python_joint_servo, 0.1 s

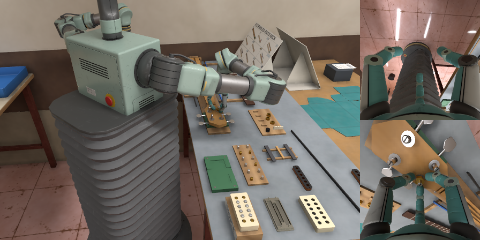R joints 70 39 -78 113 -140 114 156, 438 -163 56, -4 4 -100, 54 84 1, 26, tips 0 -21 147, 18 10 147, -18 11 147. L joints 87 74 -76 122 -127 123 -4, 380 372 188, 0 -1 -100, 98 -18 0, 80, tips 0 48 147, 42 -24 146, -41 -24 146. Torso joints 371. Base. Camera -516 -736 709, 64 54 -55, 64 -77 -2
right.servo_j([1.220, 0.687, -1.362, 1.964, -2.442, 1.996, 2.725])
right.gripper.move(0.026)
right.move_thumb(0.000, -0.021, 0.147)
right.move_index(0.018, 0.010, 0.147)
right.move_middle(-0.018, 0.011, 0.147)
left.servo_j([1.524, 1.285, -1.332, 2.128, -2.225, 2.150, -0.076])
left.gripper.move(0.080)
left.move_thumb(0.000, 0.048, 0.147)
left.move_index(0.042, -0.024, 0.146)
left.move_middle(-0.041, -0.024, 0.146)
torso.move(0.371)
base.move(0.000, 0.000, 0.000)

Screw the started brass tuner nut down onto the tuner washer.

right.servo_j([1.277, 0.694, -1.416, 1.961, -2.376, 1.945, 2.424])
right.gripper.move(0.025)
right.move_index(0.018, 0.011, 0.146)
left.move_middle(-0.042, -0.024, 0.146)
